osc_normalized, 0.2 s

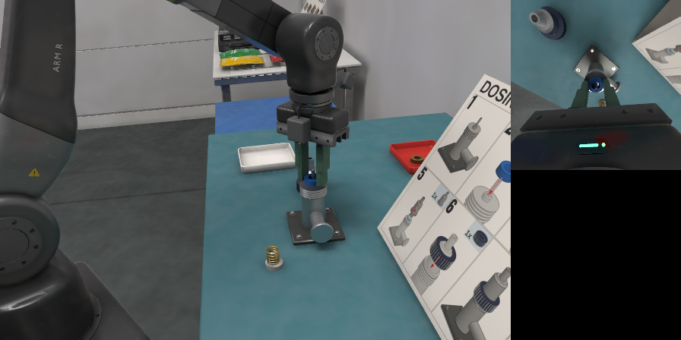R 505 -118 107, 0 0 -100, 13 -99 0, 28. Camera 16 -578 461, 56 70 -45, 76 -65 -7

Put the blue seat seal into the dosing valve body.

[0.001, 0.003, -0.012, 0.000, 0.000, 0.000, 0.53]
